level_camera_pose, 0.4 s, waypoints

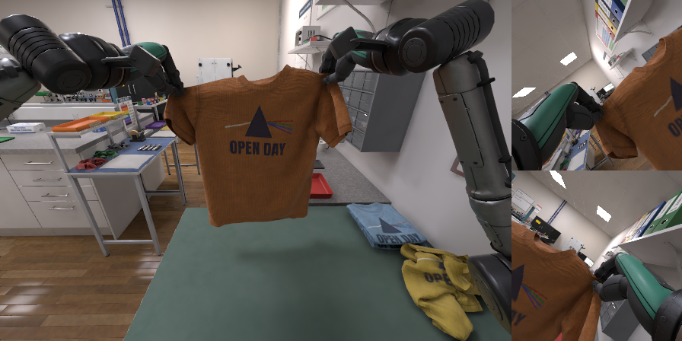R 151 25 477, -14 67 73, -13 -74 66, 0, tips 15 48 121, 20 61 126, 3 56 124, -12 52 122, -28 54 109. L -168 44 469, 18 68 72, -17 74 -65, 0, tips 14 -45 123, 21 -50 125, 3 -52 126, -13 -47 122, -27 -49 110. Base. Head 0 24. Camera 1425, 0 45 89, 100 0 0
R538506369486567573487426566000t500500500i500500500m500500500r500500500l500500500 L458511367518568572483574435000t500500500i500500500m500500500r500500500l500500500 B500500500 E500500

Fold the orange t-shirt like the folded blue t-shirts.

Rt504518490i500480492m501495498r500501500 Lt506472485i498517492m501511494
